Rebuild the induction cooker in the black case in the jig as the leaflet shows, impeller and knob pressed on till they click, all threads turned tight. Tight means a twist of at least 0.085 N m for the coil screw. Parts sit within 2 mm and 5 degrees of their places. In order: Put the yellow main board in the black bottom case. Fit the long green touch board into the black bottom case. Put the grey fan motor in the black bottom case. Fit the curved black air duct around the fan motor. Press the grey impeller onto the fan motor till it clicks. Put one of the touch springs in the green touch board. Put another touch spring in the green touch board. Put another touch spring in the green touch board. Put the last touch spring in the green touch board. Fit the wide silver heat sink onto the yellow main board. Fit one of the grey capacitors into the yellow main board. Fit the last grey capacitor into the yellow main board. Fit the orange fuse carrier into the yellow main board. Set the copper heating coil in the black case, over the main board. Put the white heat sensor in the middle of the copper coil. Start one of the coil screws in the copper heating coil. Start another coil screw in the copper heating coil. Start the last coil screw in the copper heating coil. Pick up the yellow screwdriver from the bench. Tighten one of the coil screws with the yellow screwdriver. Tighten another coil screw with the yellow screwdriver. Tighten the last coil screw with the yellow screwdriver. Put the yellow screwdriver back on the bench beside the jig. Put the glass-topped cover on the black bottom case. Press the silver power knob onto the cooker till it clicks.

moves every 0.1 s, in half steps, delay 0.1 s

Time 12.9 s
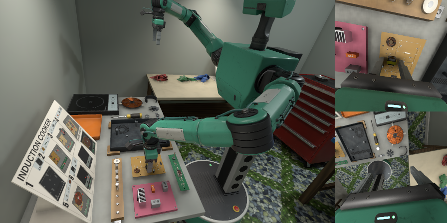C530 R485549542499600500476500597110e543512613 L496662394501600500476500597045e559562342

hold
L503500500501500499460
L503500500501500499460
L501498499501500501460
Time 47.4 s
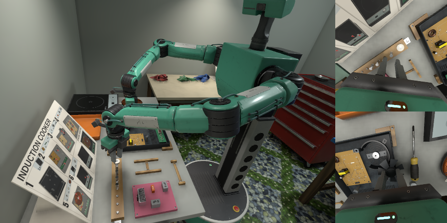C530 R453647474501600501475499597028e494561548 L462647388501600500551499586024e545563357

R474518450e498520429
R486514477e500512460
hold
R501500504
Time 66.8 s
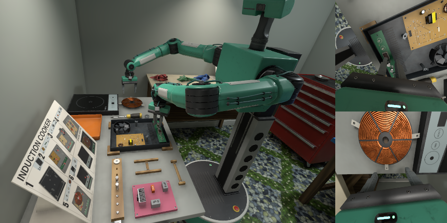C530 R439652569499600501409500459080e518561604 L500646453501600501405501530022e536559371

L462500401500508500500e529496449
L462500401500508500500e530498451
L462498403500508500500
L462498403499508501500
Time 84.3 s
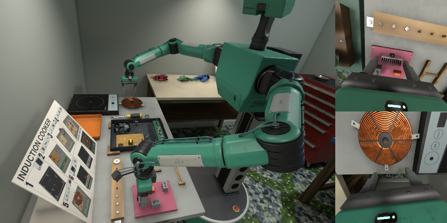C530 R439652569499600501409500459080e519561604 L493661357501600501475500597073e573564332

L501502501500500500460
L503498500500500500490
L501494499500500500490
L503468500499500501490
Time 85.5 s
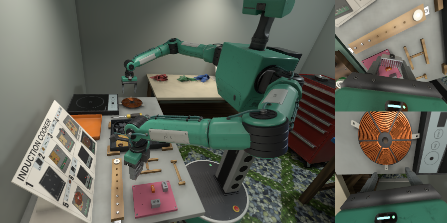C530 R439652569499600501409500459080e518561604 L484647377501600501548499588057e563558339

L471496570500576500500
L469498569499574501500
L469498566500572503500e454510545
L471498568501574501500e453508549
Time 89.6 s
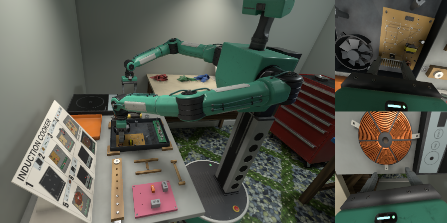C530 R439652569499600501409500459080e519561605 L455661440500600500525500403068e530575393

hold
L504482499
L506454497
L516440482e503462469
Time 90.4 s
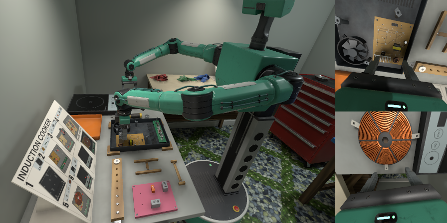C530 R440653569499600501409500459080e519562605 L463650430500600500525500403068e536565373

L567498423e546490419
L570500423e552492421
L569498424e553494426
L567500423e556494431
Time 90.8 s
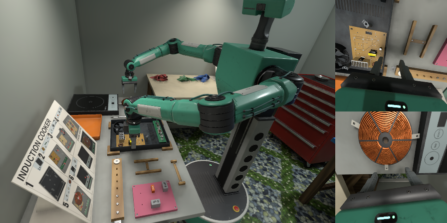C530 R439652569499600501409500459080e519561605 L478649413500600501525501403048e547562355

L567502423e557492436
L566496424
L570500423
L567498423
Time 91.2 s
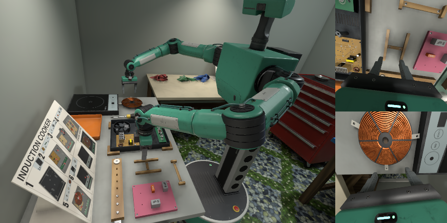C530 R439653569499600501409500459080e519561605 L492649397500600501525501403048e562560340

L567500423
Re494504494 L567500423e573490454
L567498423
L560498433
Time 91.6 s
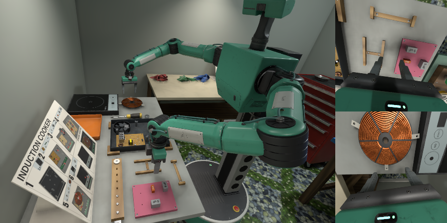C530 R439652569499600501409500459080e519561605 L507650380500600501525501403048e579558328

L549500447
L532500466
L513498487
hold
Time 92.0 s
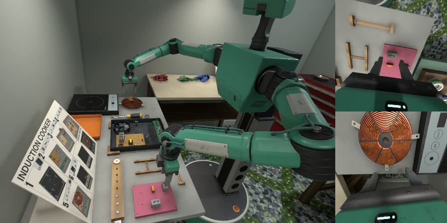C530 R440652569499600501409500459080e519562605 L515650370500600501525501403048e589558324

hold
hold
hold
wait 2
L501518501
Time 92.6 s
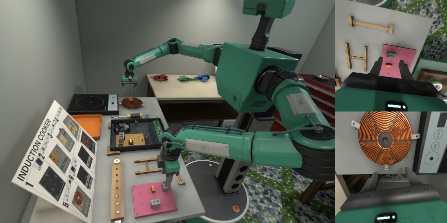C530 R439652569499600501409500459080e519562605 L515649370500600501525501403048e588558324

L501538501
L501542501
L500538500e484512507
L501530499
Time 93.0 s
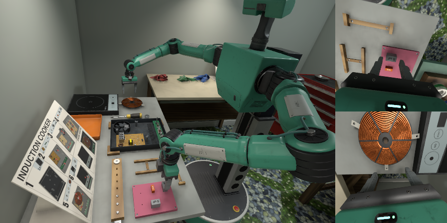C530 R439652569499600501409500459080e519562605 L515657370500600501525501403048e586562325

L503524500
L503514500
hold
hold
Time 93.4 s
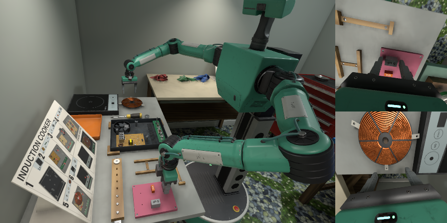C530 R439652569499600501409500459080e519561605 L515662370500600501525501403048e585563326

L501498501500500500460
L501498501500500500460
L503498500500500500464
hold
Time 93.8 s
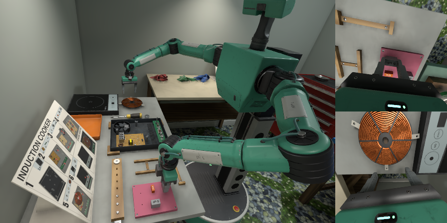C530 R439652569499600501409500459080e519562605 L515662370500600501525501403033e585563326

L501494499
L499470501
L496444510
L481440532
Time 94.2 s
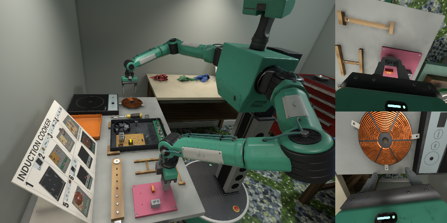C530 R439652569499600501409500459080e519561605 L514656371500600501525501403033e586561325

L464450558e446484525
L451472576e423488539
L447490583
L447498586
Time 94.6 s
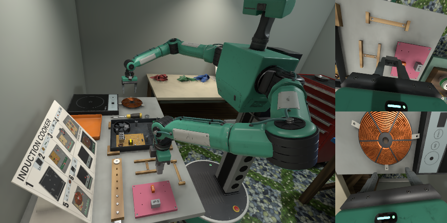C530 R439652569499600501409500459080e519561604 L504649386501600501525500403033e572559333

L448498584
L448498584e424508560
L448498584e428508564
L447498586e428508570
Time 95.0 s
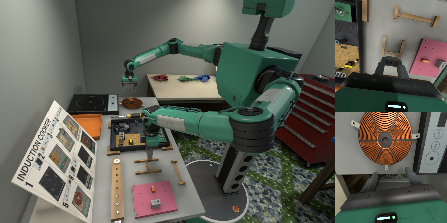C530 R439652569499600501409500459080e518561604 L492649405501600501525500403033e556561345

L447500583
L445498584
L447494583500500503500
L449498583e444512586
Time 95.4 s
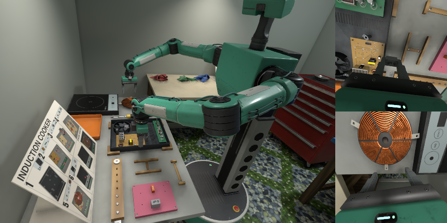C530 R439652569499600501409500459080e519561605 L480649424501600500525500403033e542563362

L448500581e448512590
L448504581e452518594
L452512577e459524593
L465524556
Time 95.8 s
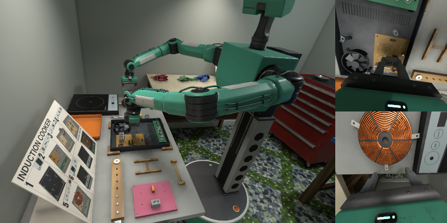C530 R439653569499600501409500459080e519561605 L468651442501600500525500403033e532566381

L483532528
L494522508
hold
hold
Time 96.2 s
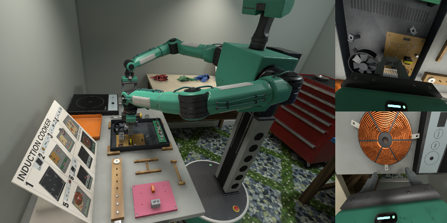C530 R439652569499600501409500459080e519561605 L465656446500600500525500403033e531570387

L503498497
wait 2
L503498497
hold
L503498497
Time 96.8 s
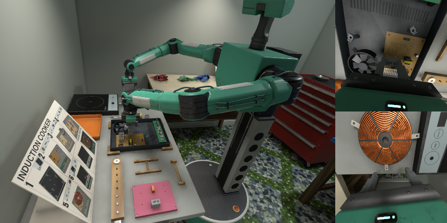C530 R439652569499600501409500459080e519561605 L465656446500600500525500403033e531570386

hold
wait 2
L504512499
L504524499
L503520500
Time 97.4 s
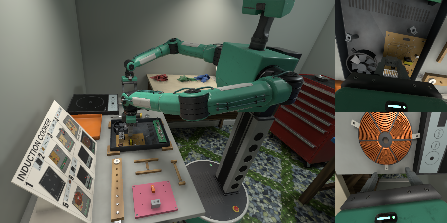C530 R439652569499600501409500459080e519561605 L466659446500600500525500403033e531572387

L501510499
L501508499
L504510499
L504506499
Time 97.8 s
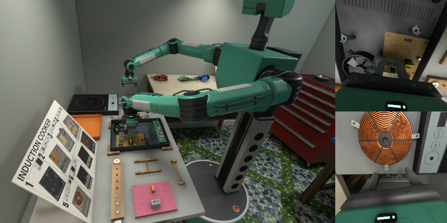C530 R439652569499600501409500459080e519561605 L465661446500600500525500403033e531573387

hold
hold
L501504499500500500511
hold
hold
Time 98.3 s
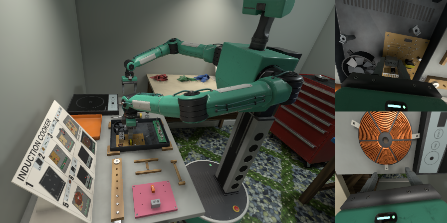C530 R439652569499600501409500459080e519561605 L465662446500600500525500403044e531574388

hold
L504478499
L506448494
L513436473500488500500e506460466
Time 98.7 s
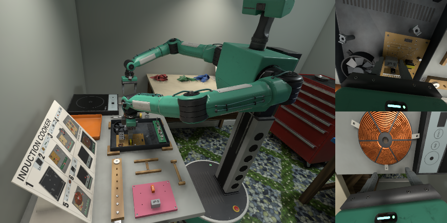C530 R439652569499600501409500459080e519561605 L465659446500600500525500403044e531571386

L529448438500472500500e519460437
L541468413501460499500e532474418
L545486400501454499500e542486414
L547496396501450499504e546490416
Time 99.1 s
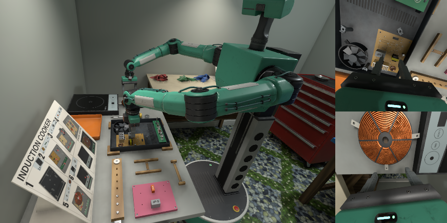C530 R439652569499600501409500459080e519562605 L472649432500600501546501411044e538564369

Re493498493 L548500397499450499500e550492423
L547500399499452499500e555494427
Re493498493 L547498396500452500500e557494430
L548502395501452499500e562498431
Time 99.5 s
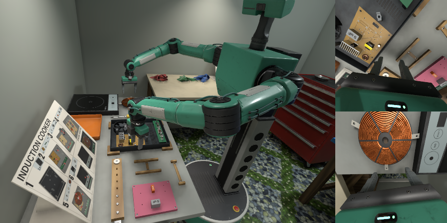C530 R439652569499600501409500459080e518560604 L481649410500600500576500434048e550561351

L547500396501452499500e560500439
L545496397500452500500e562490443
Re493502493 L548500397499452499500
L547498399499452499500
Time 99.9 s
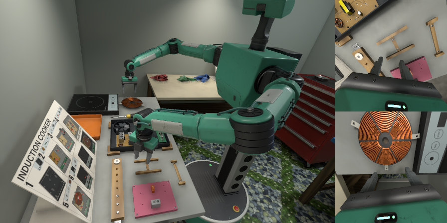C530 R440653569500600501409500459080e519561605 L491650387500600500594500466048e565559337

L547498399500452500500
L549502399501452499500
L547498396500452500500
L541498410500458500500
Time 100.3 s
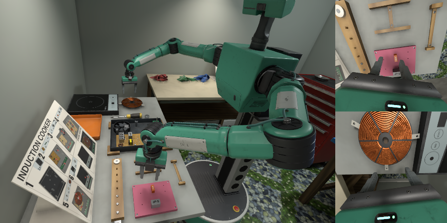C530 R439652569499600501409500459080e518561604 L501649364500600501600499503048e582559327

L533498428499466499500
L522498454499478499500
L509498480
hold
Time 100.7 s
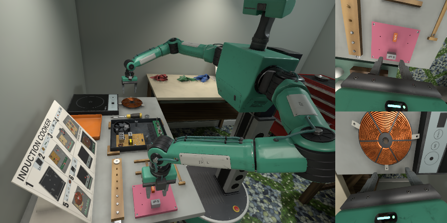C530 R439652569499600501409500459080e518561604 L507649351501600500597499525048e589560324

L501500501500500500500
hold
L504510501
L503528503
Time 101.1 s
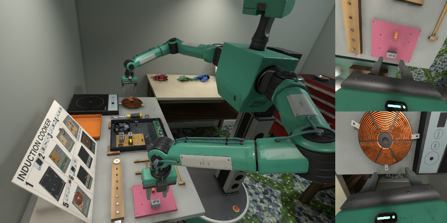C530 R439652569499600501409500459080e518561604 L507650351501600500597499525048e589560324

L501540501e484510507
L500540500499500501500
L501534501
L504528501
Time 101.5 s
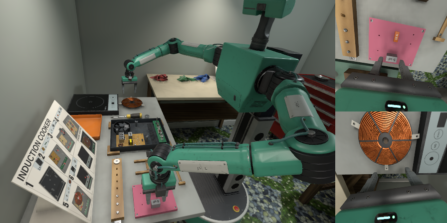C530 R439652569499600501409500459080e518561604 L507658351501600500597499525048e586563325

L503520500500500500460
L501508499500500500460
L500500500500500500460
L501498501500500500490
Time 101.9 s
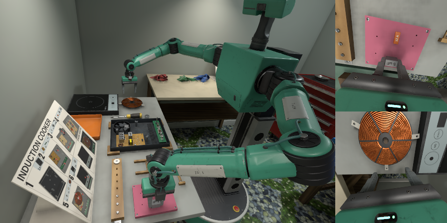C530 R439652569499600501409500459080e518561604 L507662351501600500597499525033e586564326

L503482503500500500490
L501454504500498500490
L495438521500490500500
L485442554500476500500
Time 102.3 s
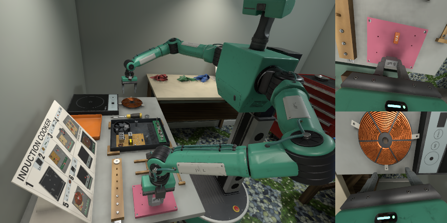C530 R439652569499600501409500459080e518561604 L507656352501600500596499527033e587561325

L476460579500464500500e454482519
L471482590500458500500
L469494594500456500500
L470498599500456500500
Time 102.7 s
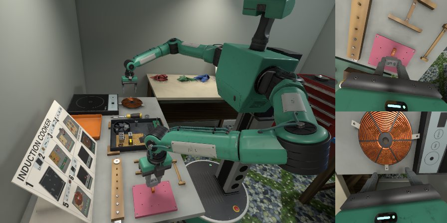C530 R439652569499600501409500459080e518561604 L501649369501600500585499552033e576560330

L472498597501456501500e434508542
L472500597501456501500e432504547
L471500596501456501500
L471498596500456500500
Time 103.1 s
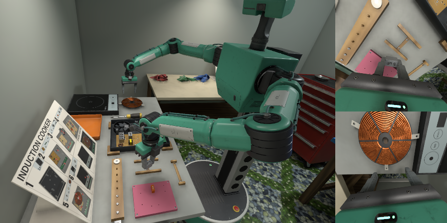C530 R439652569499600501409500459080e519561605 L494649391501600500563499578033e562561340

L470496599500454500500
L472498597501454501500e437512564
L472498594501456501500e441508566
L472498594501456501500e443510570
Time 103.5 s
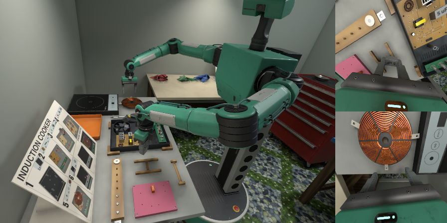C530 R439652569499600501409500459080e518560604 L487649412501600500533500595033e548562353

L472500597500454500500e444516577
Re496506496 L471498596500456500500e450510577
L471502596501456501500
L472506594501456501500
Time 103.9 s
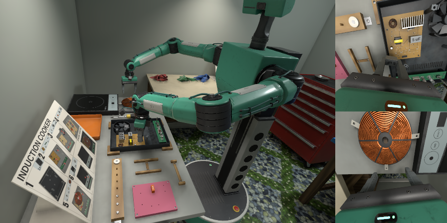C530 R439653569499600501409500459080e519561605 L480650434502600500499500600033e537565370

L478514578501464501500
L487530547499478501500
L495530521500488500500
L500516506501496501500
